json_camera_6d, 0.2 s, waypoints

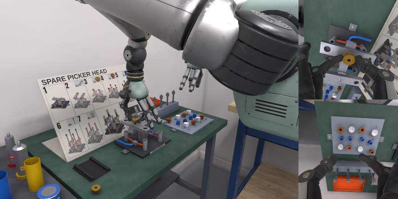R 212 -63 1057, -2 94 34, -55 27 -79, 42, tips 0 -32 145, 23 102 130, 0 29 146, -23 102 130. L -51 69 836, -2 94 34, -87 -18 45, 22, tips 0 22 144, 23 -81 144, 0 -17 146, -23 -87 142. Base. Camera 463, 2 -94 -33
{"right": {"position": [0.212, -0.063, 1.057], "rotation": [0.833, 0.202, -0.515, -0.553, 0.271, -0.788], "gripper": 0.042, "thumb": [0.000, -0.032, 0.145], "index": [0.023, 0.102, 0.130], "middle": [0.000, 0.029, 0.146], "ring": [-0.023, 0.102, 0.130]}, "left": {"position": [-0.051, 0.069, 0.836], "rotation": [-0.485, 0.286, -0.827, -0.875, -0.175, 0.452], "gripper": 0.022, "thumb": [0.000, 0.022, 0.144], "index": [0.023, -0.081, 0.144], "middle": [0.000, -0.017, 0.146], "ring": [-0.023, -0.087, 0.142]}, "base": [0.000, 0.000, 0.000]}

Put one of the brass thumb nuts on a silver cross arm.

{"right": {"position": [0.211, -0.063, 1.058], "rotation": [0.833, 0.201, -0.515, -0.553, 0.271, -0.788], "gripper": 0.043, "thumb": [0.000, -0.031, 0.144], "index": [0.023, 0.103, 0.129], "middle": [0.000, 0.028, 0.147], "ring": [-0.023, 0.103, 0.129]}, "left": {"position": [-0.052, 0.068, 0.836], "rotation": [-0.809, 0.179, -0.560, -0.588, -0.282, 0.758], "gripper": 0.007, "thumb": [0.000, 0.015, 0.142], "index": [0.023, -0.080, 0.144], "middle": [0.000, -0.005, 0.142], "ring": [-0.023, -0.086, 0.142]}, "base": [0.000, 0.000, 0.000]}
